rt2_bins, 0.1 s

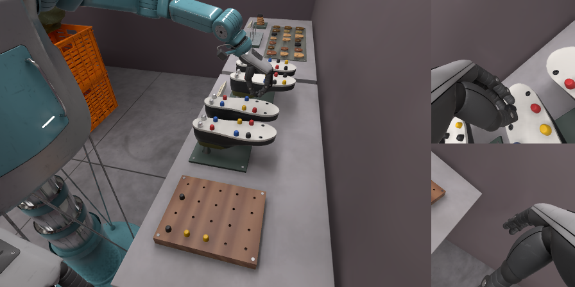R 407 -196 240, 0 0 -100, 100 0 0, 96, tips 15 -12 123, 21 106 124, 4 106 125. L 509 483 167, 0 0 -100, -99 -14 0, 8, tips 16 -34 125, 24 -57 125, 7 -57 126. Base. Camera 627 -218 586, -26 68 -68, 94 34 -1

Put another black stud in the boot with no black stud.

0 128 128 128 128 128 128 0 128 128 128 128 128 128 128 128 128 127 135 122 129 128 132 255 128 128 128 128 128 128 128 128 128 128 128 128
